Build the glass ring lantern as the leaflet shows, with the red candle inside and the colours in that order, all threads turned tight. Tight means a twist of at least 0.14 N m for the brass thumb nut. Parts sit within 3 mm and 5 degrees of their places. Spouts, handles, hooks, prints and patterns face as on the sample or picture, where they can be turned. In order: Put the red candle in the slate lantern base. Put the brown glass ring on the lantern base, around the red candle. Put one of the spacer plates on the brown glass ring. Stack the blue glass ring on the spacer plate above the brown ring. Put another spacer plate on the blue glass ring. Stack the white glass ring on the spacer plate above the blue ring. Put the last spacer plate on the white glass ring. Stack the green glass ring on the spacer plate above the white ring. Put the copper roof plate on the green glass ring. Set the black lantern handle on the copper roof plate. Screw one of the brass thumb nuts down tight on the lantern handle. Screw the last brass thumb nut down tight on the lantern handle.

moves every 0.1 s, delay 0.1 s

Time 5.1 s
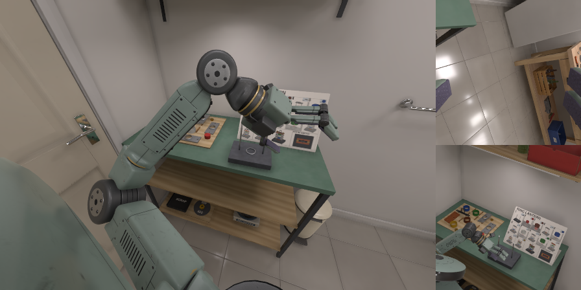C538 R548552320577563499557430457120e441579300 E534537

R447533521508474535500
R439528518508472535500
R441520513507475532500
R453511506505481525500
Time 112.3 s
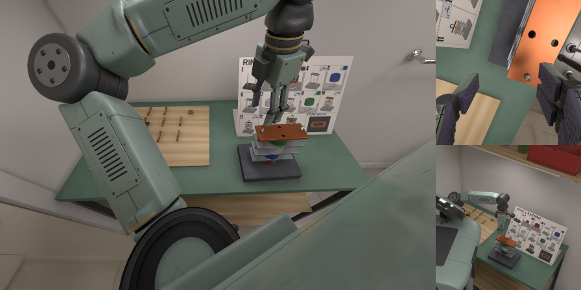C552 R529563330505600503546500411068e446531309 E473552

R456508516502470498500
R456508515502470498500
R456508515503471498500
R454508516503470498500
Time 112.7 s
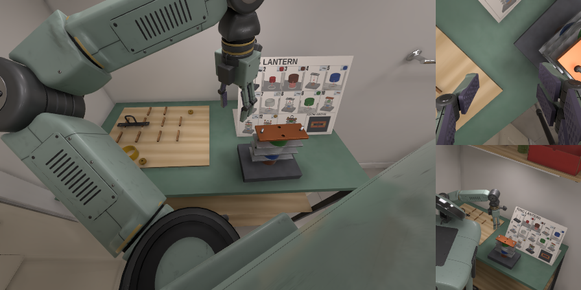C552 R511566337506599508579500439068e431533296 E473552

R454508516503470499500
R454509516503470499500e482504471
R455509516504471500500e485503473
R454508516504470500500e486507478
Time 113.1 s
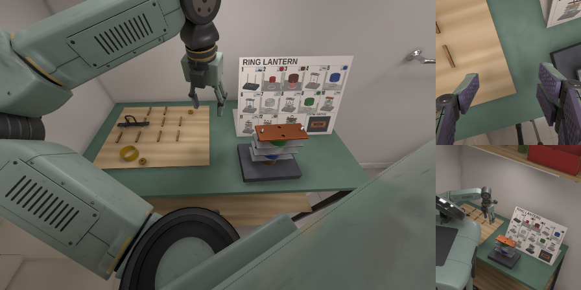C552 R491570343504599515598500479068e422534282 E473552

R455508515504471501500e487513486
R455508515504470501500e490510487
R454509516504470501500
R454508516504470502500
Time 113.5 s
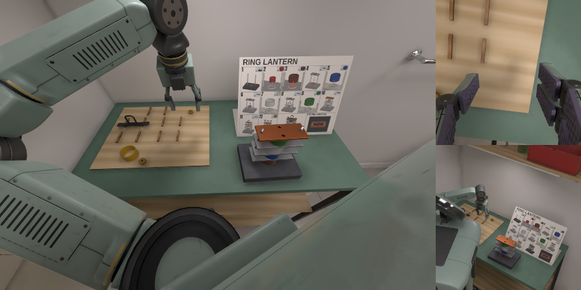C552 R474573349497598520599500517068e416538275 E473552

R455508515504471502500
R455508515503471502500
R455507515503471503500e497507502
R454508515503470503500e497511507
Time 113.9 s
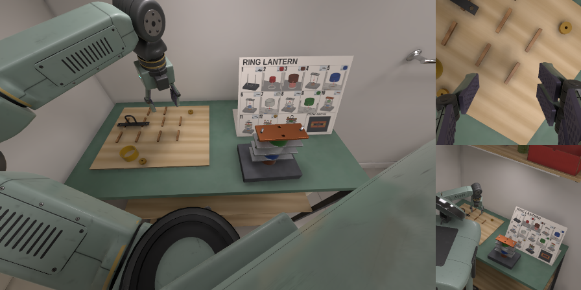C552 R452577356484597520579500562068e415537269 E473552

R455509516503470503500e500505507
R455508515502471504500e503498507
R456507514502471504500
R456509515502470504500
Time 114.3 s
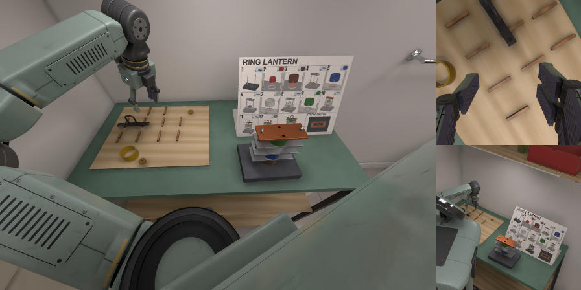C552 R435580362474596515550500587068e415539272 E473552

R456510515501470504500
R458510514501473504500
R463511513501478504500
R472512510500484503500
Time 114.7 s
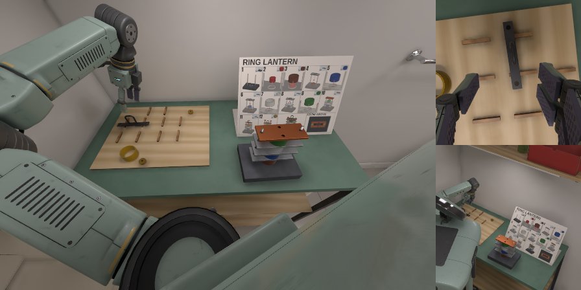C552 R414585368465594501505500600068e417539279 E473552

R483511506500491502500
R493508503
R498503501501499501500
hold
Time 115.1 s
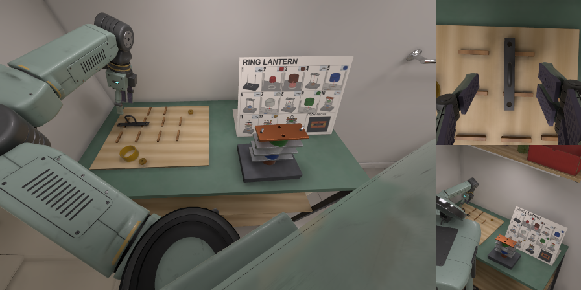C552 R408589370463593497493500600068e418541283 E473552

hold
hold
hold
R497512501500501500460
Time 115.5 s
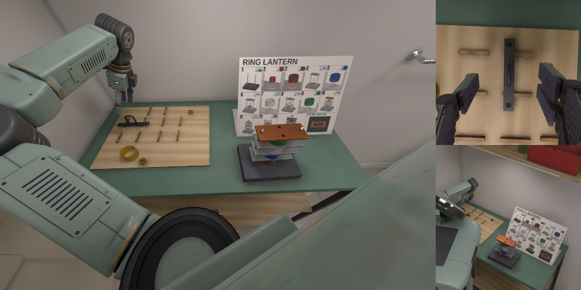C552 R407589370463593497492500600068e418541283 E473552

R494525501500501500460
R493534500499501500460
R496533500500500500465
R499523500500500500500
